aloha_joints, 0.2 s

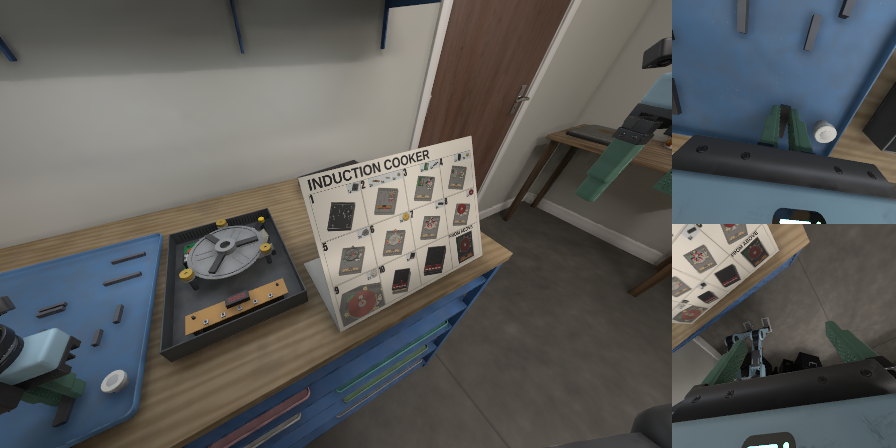R joints 24 128 17 103 130 -92 21, 402 -420 1155, 0 0 -100, 0 -100 0, 110. L joints 102 87 -79 132 -95 87 -116, 349 388 887, 0 1 -100, 32 -95 -1, 13. Torso joints 393. Base. Camera 203 -11 1305, 75 -10 -65, -13 -99 0
[1.776, 1.522, -1.387, 2.310, -1.652, 1.514, -2.031, 0.12, 0.426, 2.233, 0.304, 1.802, 2.263, -1.602, 0.369, 1.00, 0.393, 0.000, 0.000, 0.000]

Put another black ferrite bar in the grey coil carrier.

[1.836, 1.510, -1.308, 2.303, -1.550, 1.612, -2.020, 0.00, 0.425, 2.234, 0.304, 1.802, 2.263, -1.602, 0.369, 1.00, 0.393, 0.000, 0.000, 0.000]
